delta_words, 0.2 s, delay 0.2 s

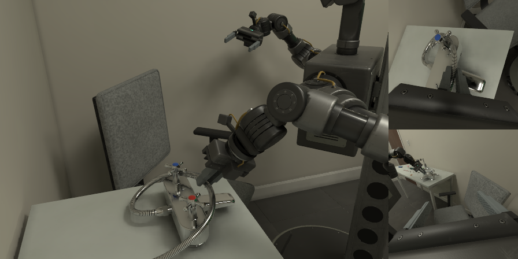R 183 240 1468, -61 23 -76, -79 -24 56, 110. L 13 432 687, -58 77 28, 80 47 36, 12. Base. Camera 520, -1 40 92, 100 3 0

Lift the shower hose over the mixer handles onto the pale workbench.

R left 1 L right 3 up 47 near 8 tipnear 7 tipright 4 close 12 B500500500
